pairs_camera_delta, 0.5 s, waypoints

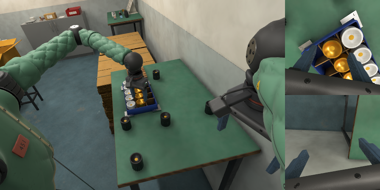R 219 104 350, 11 79 61, -44 -51 74, 110. L -17 10 878, 12 79 60, -82 -27 51, 68. Base. Camera 638, -12 -79 -61

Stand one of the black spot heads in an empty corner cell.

R: position x=+0 y=+0 z=+0 | L: position x=-54 y=+36 z=-77 rotation rx=+0.0 ry=-0.1 rz=+0.1 | base forward=+0 left=+0 turn_left=+0.0
